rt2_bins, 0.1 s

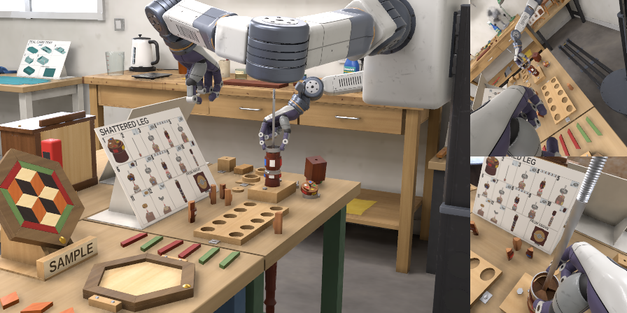R 526 -297 144, -9 41 -91, 98 18 -2, 28, tips 15 16 124, 15 74 125, 6 45 63, -10 43 56, -22 42 51. L 400 330 370, 0 0 -100, 3 100 0, 23, tips 16 -21 107, 17 -73 108, 6 -44 74, -10 -40 66, -21 -39 59. Base. Camera -315 1531 587, 46 -86 -23, -88 -47 0

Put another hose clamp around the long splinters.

0 128 128 127 128 128 128 220 128 128 128 128 128 128 128 128 128 128 128 128 128 128 128 128 128 128 128 128 128 195 128 128 128 128 128 128 128 128 128 128 128 128 128 128 128 128 128 128
